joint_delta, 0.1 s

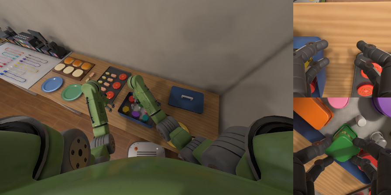R joints -35 4 40 64 123 135 50, 477 43 120, 9 -8 -99, -38 92 -11, 34, tips 19 -25 146, 18 26 146, -18 25 146, -18 -24 146. L joints 18 -19 45 89 115 154 -16, 407 303 124, 0 0 -100, 40 92 0, 48, tips 19 32 147, 18 -32 147, -18 -32 147, -18 32 146. Torso joints 749. Base. Head 0 60. Camera 99 1 818, 49 0 -87, 0 -100 0

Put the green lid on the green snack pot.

R500473489549529457527485t500507498i501490498m501488497r501512497 L500499501501500500500499t500499500i500500499m500500500r500500500
